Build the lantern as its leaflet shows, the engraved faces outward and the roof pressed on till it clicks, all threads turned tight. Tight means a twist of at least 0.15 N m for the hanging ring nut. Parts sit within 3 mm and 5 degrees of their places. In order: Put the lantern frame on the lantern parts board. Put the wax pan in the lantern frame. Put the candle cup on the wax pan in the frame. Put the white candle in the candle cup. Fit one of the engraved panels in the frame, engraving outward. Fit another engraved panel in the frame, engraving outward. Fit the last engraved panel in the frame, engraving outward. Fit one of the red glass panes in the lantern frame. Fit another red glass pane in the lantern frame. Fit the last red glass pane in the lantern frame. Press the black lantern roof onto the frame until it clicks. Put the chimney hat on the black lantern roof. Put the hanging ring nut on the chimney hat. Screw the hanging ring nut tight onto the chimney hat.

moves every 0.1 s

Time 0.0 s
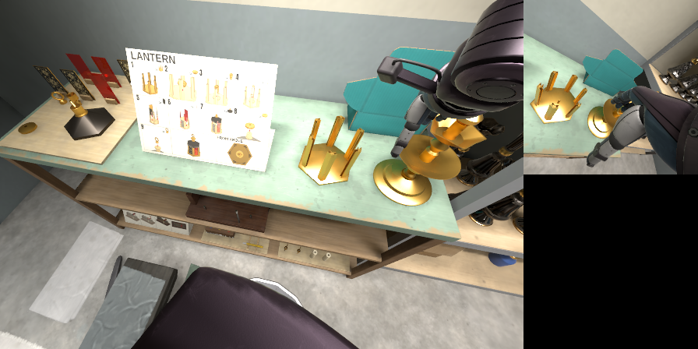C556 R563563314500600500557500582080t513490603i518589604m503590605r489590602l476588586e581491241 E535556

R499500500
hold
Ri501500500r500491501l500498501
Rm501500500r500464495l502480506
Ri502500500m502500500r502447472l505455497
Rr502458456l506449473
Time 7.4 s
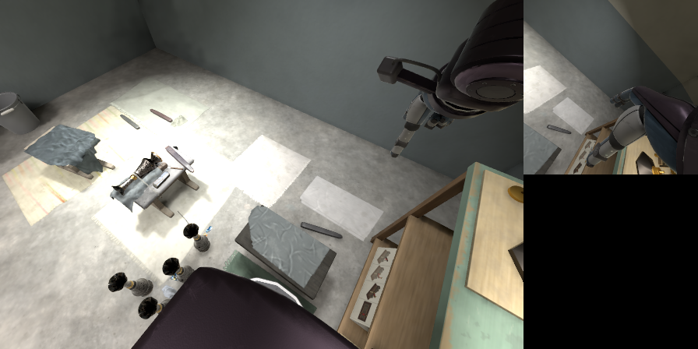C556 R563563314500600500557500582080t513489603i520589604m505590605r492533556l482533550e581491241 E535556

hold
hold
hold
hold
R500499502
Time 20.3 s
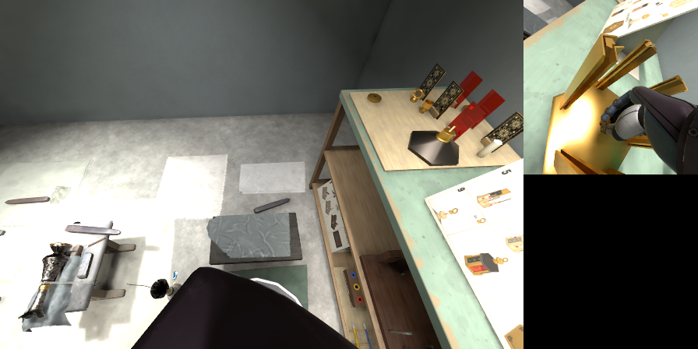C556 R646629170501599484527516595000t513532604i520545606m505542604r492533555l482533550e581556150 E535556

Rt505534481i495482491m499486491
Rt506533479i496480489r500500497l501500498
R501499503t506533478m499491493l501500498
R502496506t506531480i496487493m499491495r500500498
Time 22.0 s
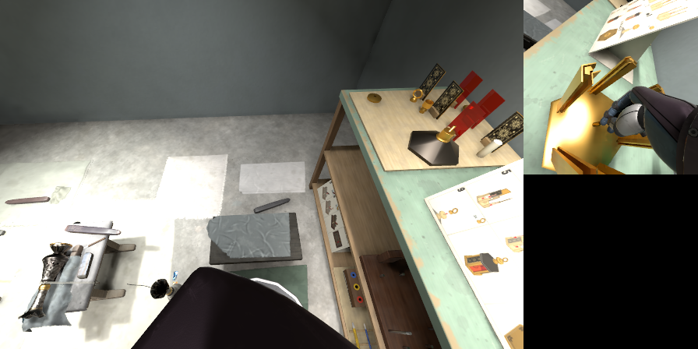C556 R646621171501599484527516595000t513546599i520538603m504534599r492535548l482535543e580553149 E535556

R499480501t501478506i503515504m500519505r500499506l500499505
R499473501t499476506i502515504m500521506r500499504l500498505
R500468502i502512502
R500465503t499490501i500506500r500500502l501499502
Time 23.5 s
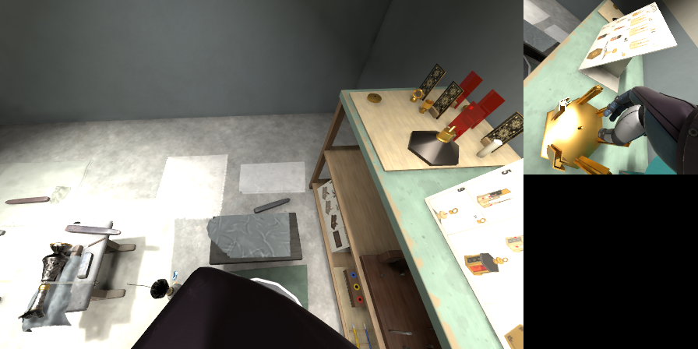C556 R646599171501599484527516595020t513523605i520556606m505555605r492534556l482532550e577546147 E535556

Rt500481501i498522501m499482480
Rt500472499i496528499m500482466
Rt500475498i495522497m500491470
Ri495512496m501499480
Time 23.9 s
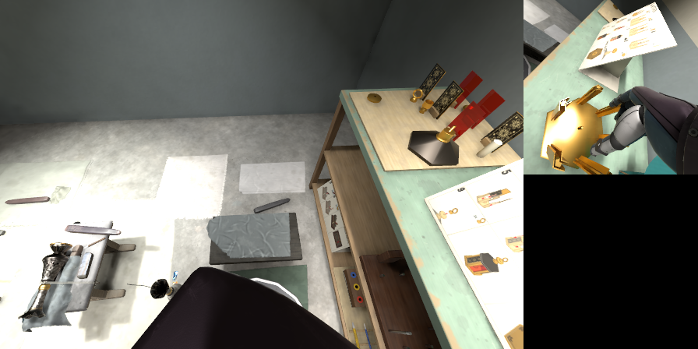C556 R646599171501599484527516595052t512496605i516585606m504536572r492534556l482532550e577546147 E535556

Rm501500491
Ri498502499m500500495
hold
Rm500500499
Rt500505501i500497501
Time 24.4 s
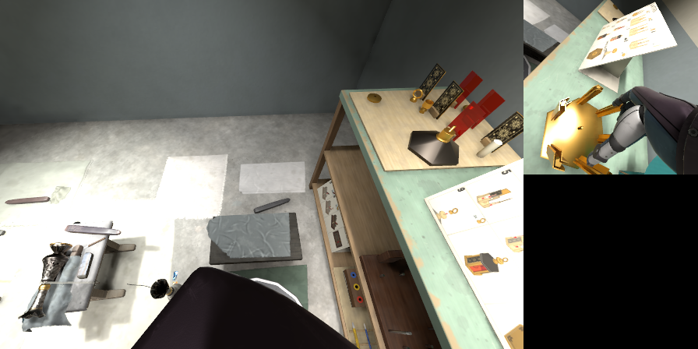C556 R646599171501599484527516595059t512490603i513587604m505537563r492534556l482532550e577546147 E535556

Rt500516501i500488501
Rt500515501i500488501
Rt500512500i500490499
Rt500510500i500491500
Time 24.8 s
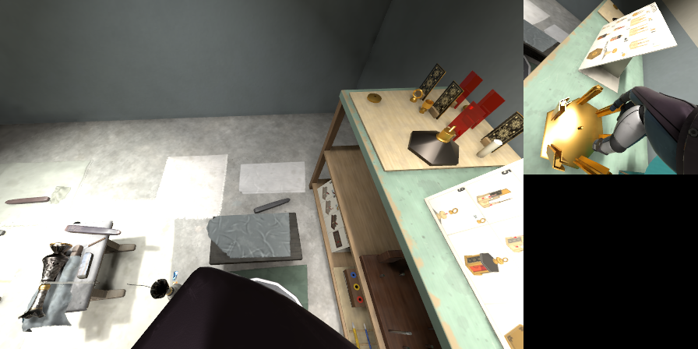C556 R646599171501599484527516595035t513507605i513573605m505537563r492534556l482532550e577546147 E535556

Rt500506500i500496500
Rt500505500i500495500
Rt500501500
Rt501513498i501485498m500500498r500500498l500501498
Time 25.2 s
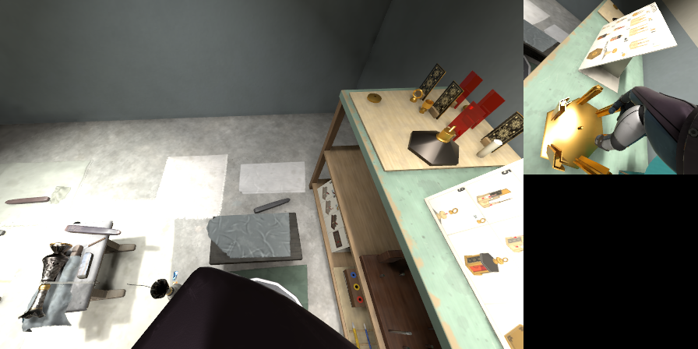C556 R646599171501599484527516595026t512513605i513566605m505537563r492534556l482532550e577546147 E535556

Rt500503500i500496500m500500499r499500500l500500499
Rt501514497i501486497m500500498r500500498l500500499
R500505501t499502501i499497501m500500501r500500501l500500501
R500512501t500502501
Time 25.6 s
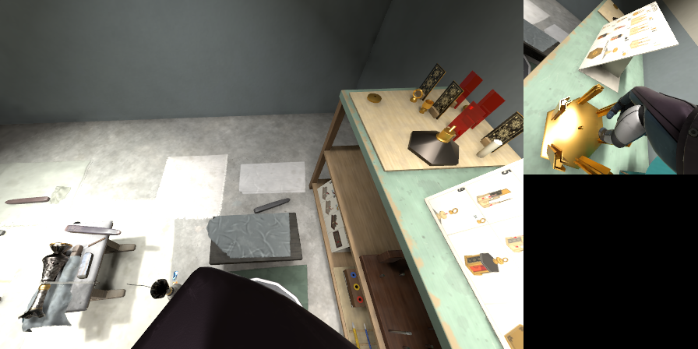C556 R646600171501599484527516595010t513523604i513555605m505536561r492534555l482533550e577546147 E535556

R500521501
R500528501t501512497i502487496m500500499r500500499l500500499
R500531501t500501500i500499500m500500501r499500500l501500500
R499532501m500500501r499500500
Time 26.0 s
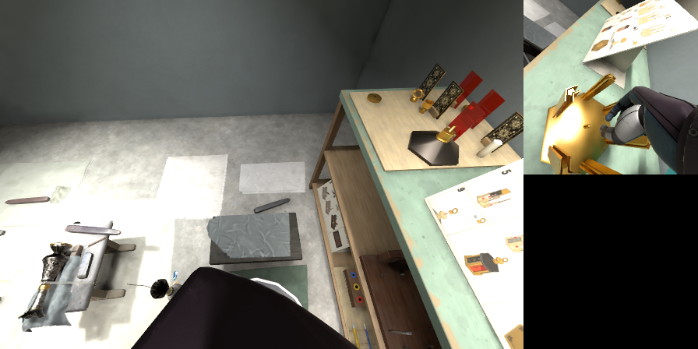C556 R646612171500599484527516595005t513527604i513552605m505536562r491534555l482533550e578549148 E535556

R499532501r500500501l500500501
R499531501
R500527501
R500522502
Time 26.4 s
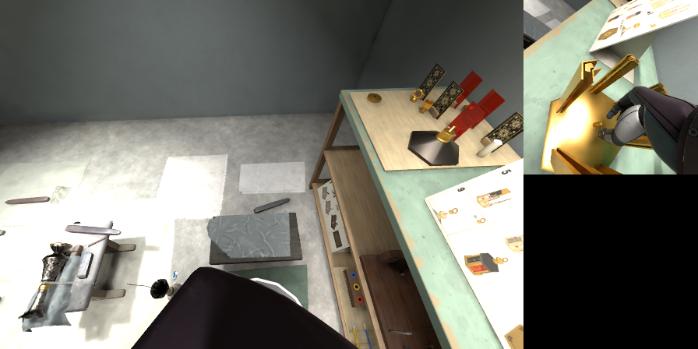C556 R646624171501599484527516595010t513523605i513555606m505536563r492534556l482533550e580553149 E535556

R499517501
R499513501
R499508501
hold
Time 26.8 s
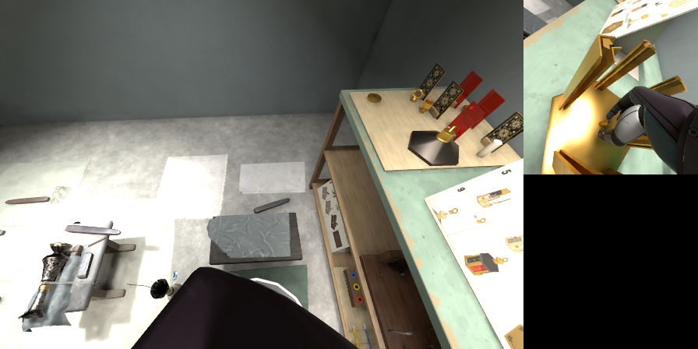C556 R646629171501599484527516595010t513523605i513555606m505536563r492534556l482533550e582555150 E535556

hold
hold
R499500502
R499501502t500506500i501494500
hold
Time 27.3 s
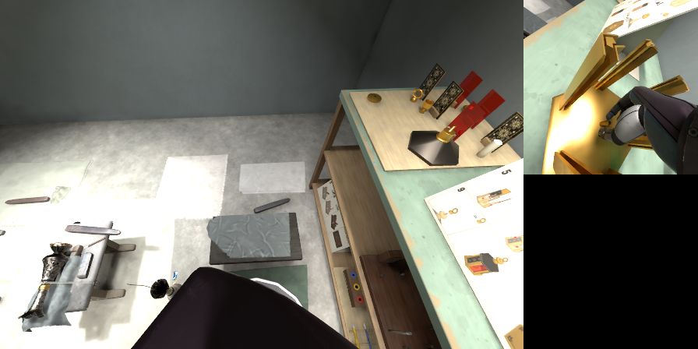C556 R646629171501599484527516595009t513524605i513554606m505536563r492534556l482533550e582556150 E535556

Rt500506500i501493500
Rt500505500i500494500
Rt500505500i500494500
Rt500502499i501495499
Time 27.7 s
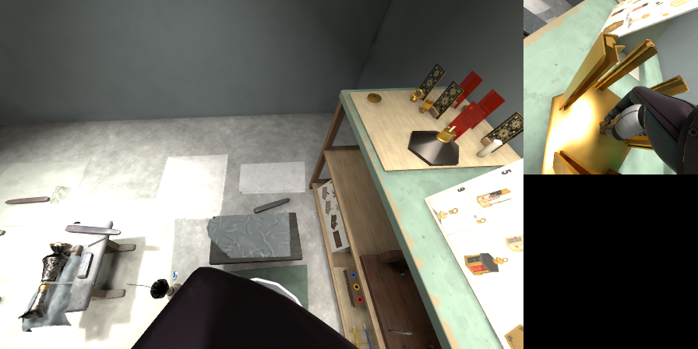C556 R646629171501599484527516595000t513529605i513547607m505536563r492534556l482533550e582556150 E535556

Rt501516494i503483493m500500498r500500498l500500499
Rt504530485i506471483m500500497l501500498
Rt506538476i509464473r500500497
Ri508466474m500500497l501500498
Rt506534480i507469479r500500498l501500498
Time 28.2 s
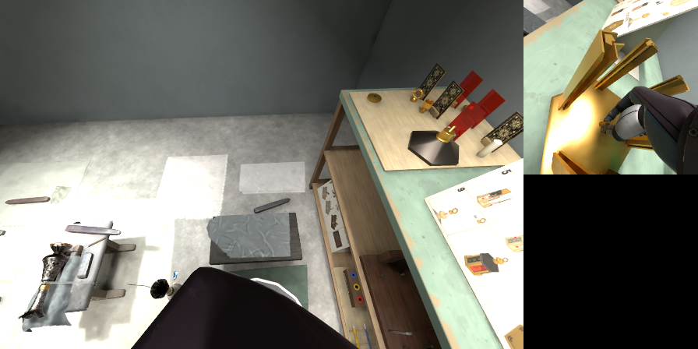C556 R646629171501599484527515595000t510533604i514544605m505537559r492534553l482533548e581556151 E535556

Rt509534478i508467475m500500497r500500498
R495498498499500500500t509519487i507473479r500500498l500500498
Ri507473479m500500498r500500498l500500498
Rm500500498r500500498l500500498
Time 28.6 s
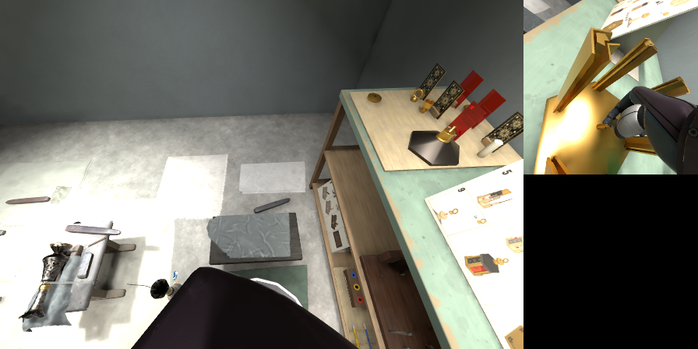C556 R646629172501599484527515595000t508546598i515538602m505538557r492533550l482533545e581556150 E535556

Rt509519487m500500498r500500498l500500498
Rm500500498r500501498l500501498
Rm500500498
R498499500500500500500m500500498r500501499
Rt508519487i507473480m500500498l500501499
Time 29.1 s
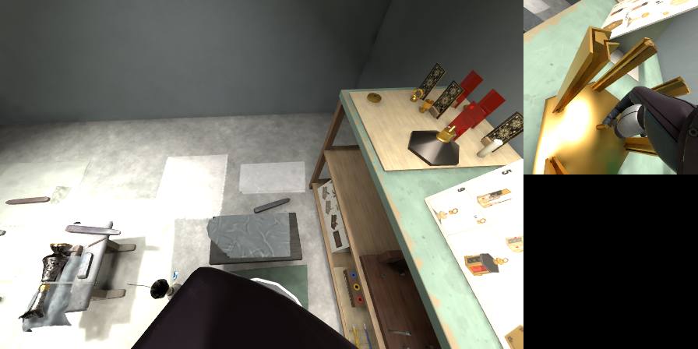C556 R647629172501599484527515595000t508547597i515536602m505539555r492534548l482534543e582556151 E535556

Rt508518487i507474480r499501499
hold
Rt508517488i508476480
Rt506512493i506482485m500499500r500500501l500500501
Rt504495503i503499497m500500501r501498502
R496498497t502478508i500518503m500499504r500499505l500499504
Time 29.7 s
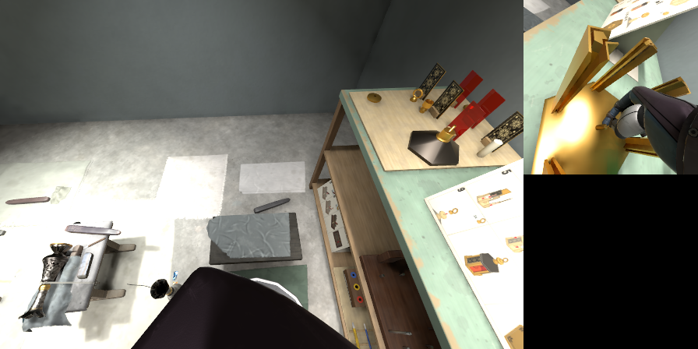C556 R647629172501599484527515595000t509545598i518538601m505539556r492534549l482535544e582556151 E535556

Rt501475508i500522504m500496506l501498506
Rt501478506i497520504m500498506r500500503
Rt505482504i498508501r500500502
Rr500500502l500500502
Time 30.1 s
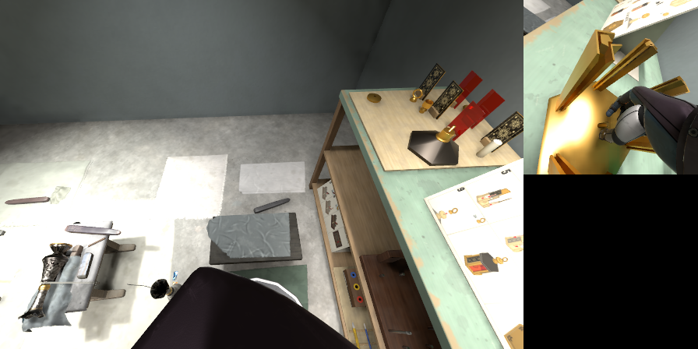C556 R647629172501599484527515595014t511520606i516558605m505537562r492534553l482533549e582556151 E535556

Rt502499500i499499500l500500501
R499494500t500502499i498499500r500500502
R498488498t500503499
R497480498i499499500
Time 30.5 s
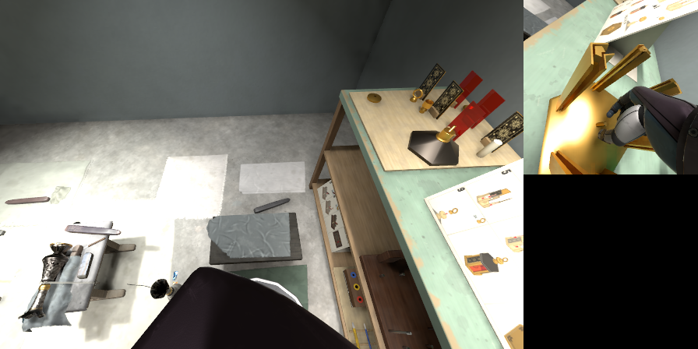C556 R646626171501599484527515595012t512522605i514557605m505537562r492534555l482533550e581555150 E535556

R498473500
R499470501t501501500i499499501
R499471502
R500476501
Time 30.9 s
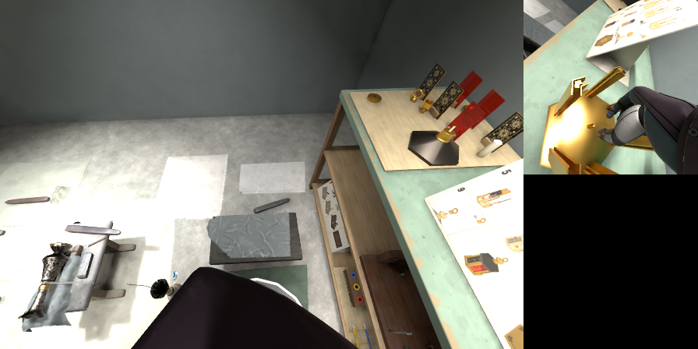C556 R646615171501599484527515595011t513523605i513556606m505537562r492534556l482533550e579551148 E535556

R500483501
R500490501
hold
hold
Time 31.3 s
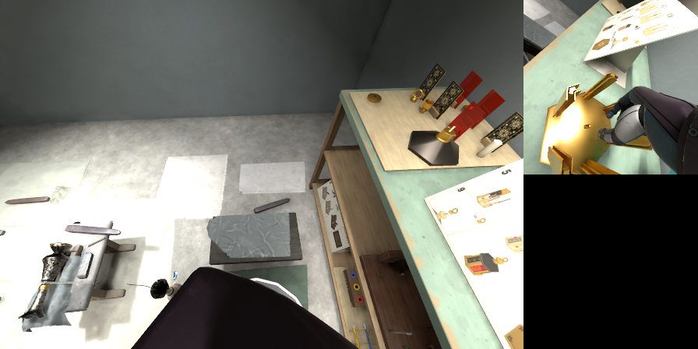C556 R646611171501599484527515595011t513523605i513556606m505537562r492534556l482533550e578549148 E535556

hold
R499498502
R499493502e502494501
R499485501e502486501
R499478501e502478501
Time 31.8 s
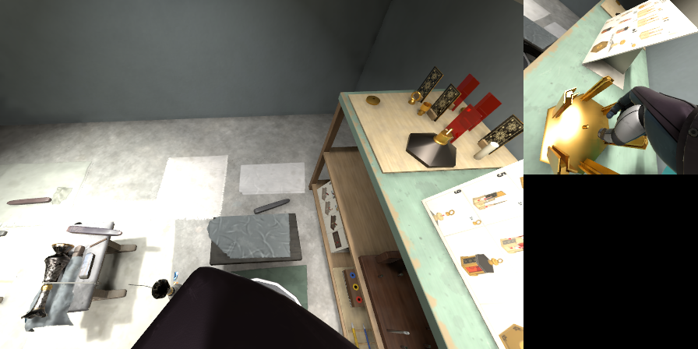C556 R646611171501599484527515595011t513523605i513556606m505537562r492534556l482533550e578551148 E535556

R499473501e502475501
R500471501e501474501
R500471501e502475501
R500475502e502476501
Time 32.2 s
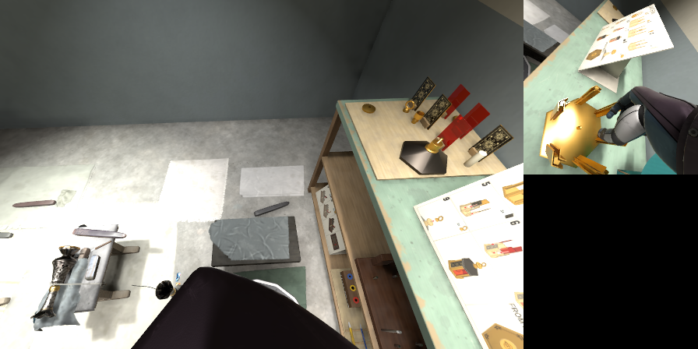C556 R646610171501599484527515595011t513523605i513556606m505537562r492534556l482533550e578550148 E535556

R499483502e502481501
R499492502
hold
hold
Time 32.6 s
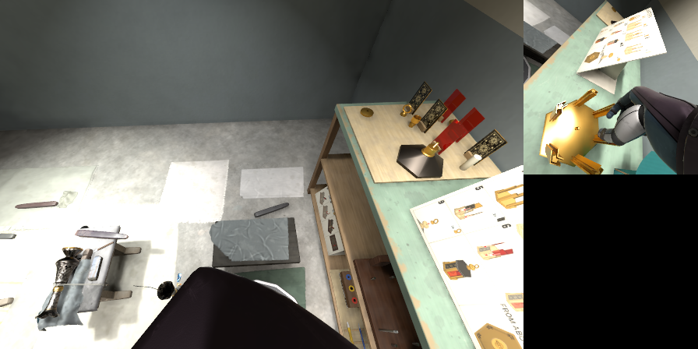C556 R646611171501599484527515595011t513523605i513556606m505537562r492534556l482533550e578549148 E535556

hold
hold
B504501500
B514504498
B524506497
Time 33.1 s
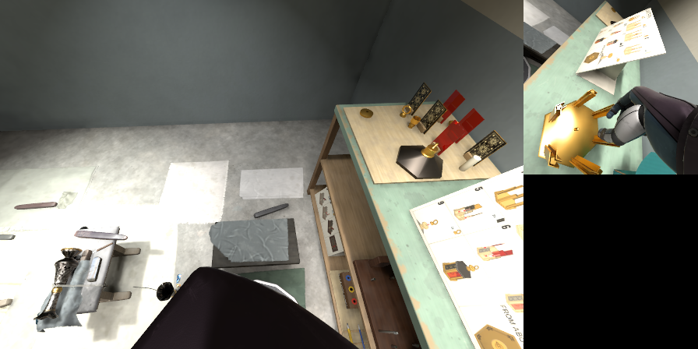C556 R646611172501599484527515595011t513523605i513556606m505537562r492534556l482533550e578549149 E535556

B524506497
B514503498
hold
hold
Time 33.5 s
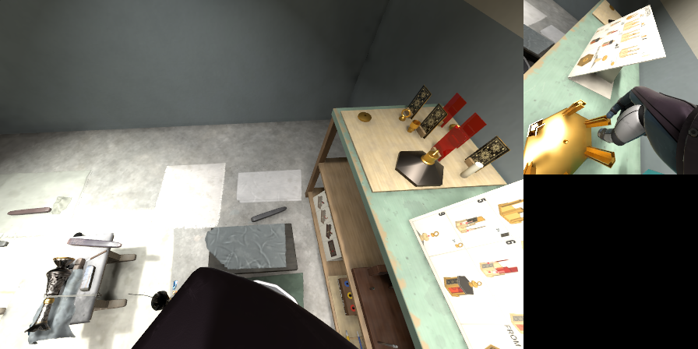C556 R646611170501599483527516595011t513523605i513556606m505537562r492534556l482533550e577549146 E535556

R498499496500500500500
hold
hold
hold
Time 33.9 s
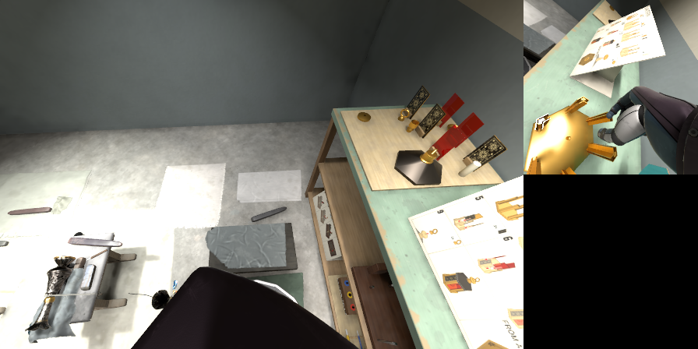C556 R646611171501599483527516595011t513523605i513556606m505537562r492534556l482533550e578549148 E535556

hold
hold
hold
hold
hold
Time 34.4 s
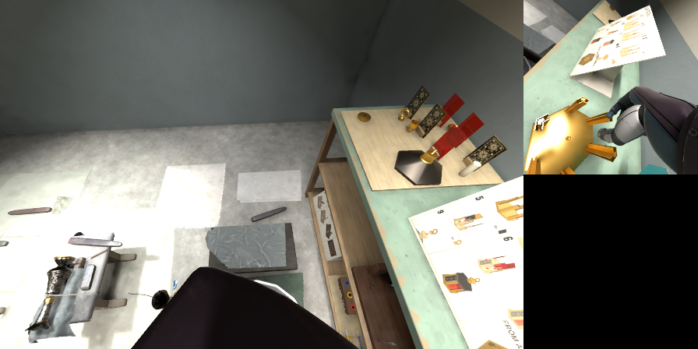C556 R646611171501599483527516595011t513523605i513556606m505537562r492534556l482533550e578549148 E535556

Rt500494501i500507501m500500506
Rt499483501i500519501m499508525
Rt500473499i505527499m499531539
Rt500473497i504522498m500549533
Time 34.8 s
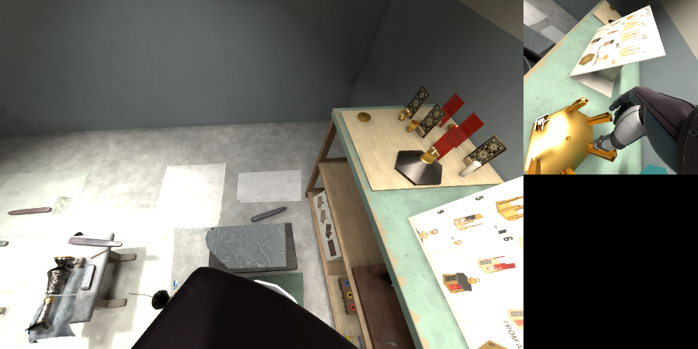C556 R646611171501599483527516595052t512502606i515579606m504554597r492534556l482533550e578549148 E535556

Ri505515497m501538517
Ri504507498m501522502
Rm501510500
Rt500499500i501501500
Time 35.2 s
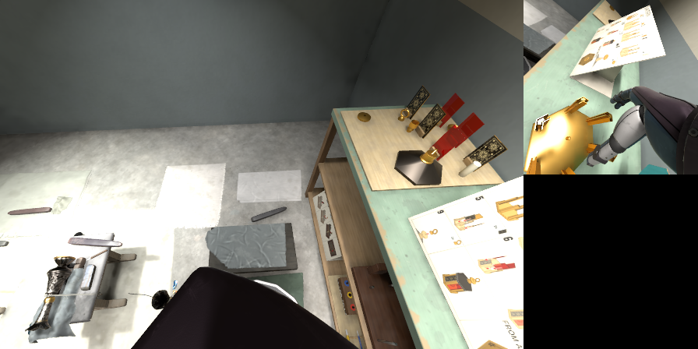C556 R646611171501599483527516595080t513490603i520589604m505588605r492534556l482533550e578549148 E535556

hold
hold
hold
R497500503500496500500t500511501i500486501m500490499
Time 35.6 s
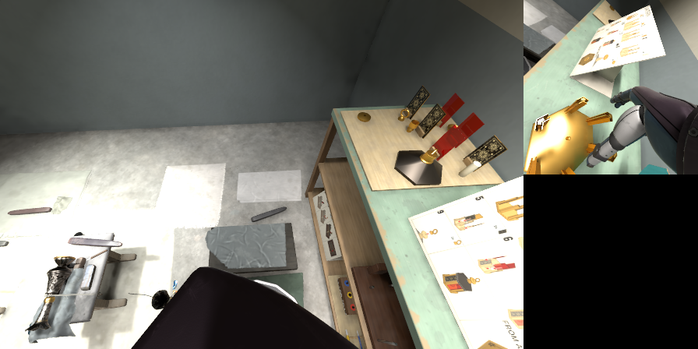C556 R646611171501599483526516595080t512490603i520589604m505589606r492534556l482533550e578549148 E535556

R495501505501492500500t500512501i500485501m500489499
R493503507502488500500t500514501i500487500m500489500
R491504508502484500500t500512500i500489500m500487500
R488504510502480500500t500513500i500488500m500488500
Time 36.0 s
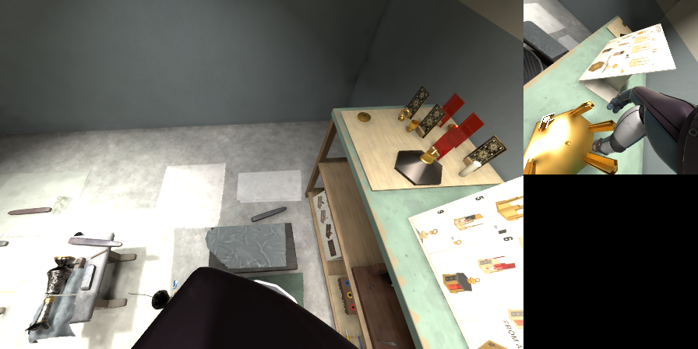C556 R643612173504599486508514599051t513507605i520569605m505572605r492534556l482533550e578550148 E535556

R486505511503476501500t500512500i500488500m500488500e506500504
R485505512503475501500t500510500i500495500m500490500e509494505
R486505511503476501500t500503500i500496500m500495500e511493506
R488504510503479501500t500503500m500497500
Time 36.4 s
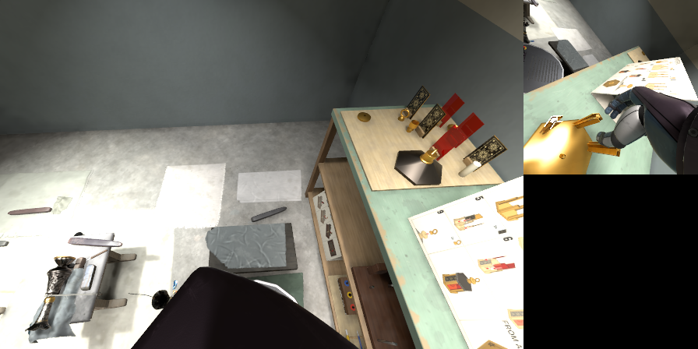C556 R638615178507599492474509596031t513517605i520560605m505561605r492534556l482533550e581549150 E535556

R490504508502483500500t500503500i500497500m500498500
R493503507502488500500t501511498i499494499m500494499r500500498l500500498
R495502505501491500500t500501500i500501500m500499500r500499500l501500500
Ri500502500m500501500r500500501l500500501
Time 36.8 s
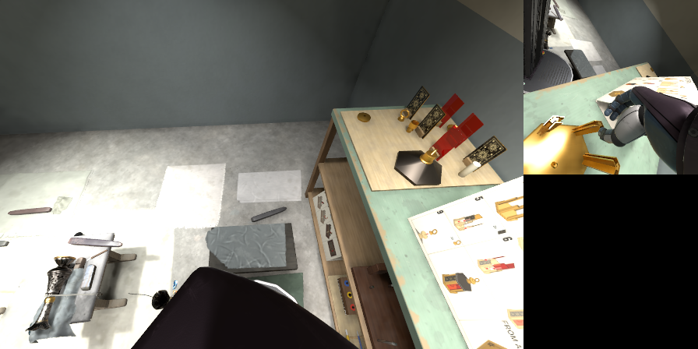C556 R635616180508600496459507591023t513522604i519558605m505558605r492533555l482533549e583550151 E535556

Rr500500501l500500501
hold
hold
R498507501
R498515502500500501500
